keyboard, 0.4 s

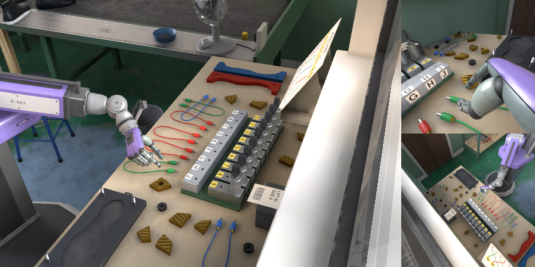R -178 911 1045, 70 71 -10, -12 -3 -99, 9, tips 15 28 122, 15 67 123, 6 36 87, -9 32 78, -18 32 71. Base. Camera 962, -3 61 79, 100 4 0

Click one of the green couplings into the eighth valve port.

> d24 f27 s5 k2 x5 thumb 0 4 0 index 1 -3 0
